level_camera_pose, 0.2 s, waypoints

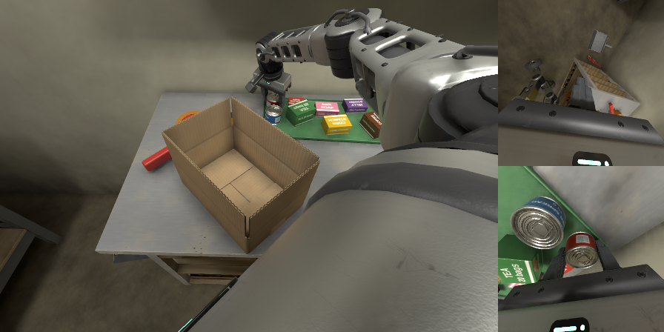R 87 491 656, 15 97 21, -82 0 58, 54. L -494 247 -59, -6 97 25, -22 -26 94, 0. Base. Head -43 53. Camera 1339, 0 80 60, 100 0 0
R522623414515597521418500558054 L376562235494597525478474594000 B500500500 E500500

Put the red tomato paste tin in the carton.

R522621414515597521418500558044
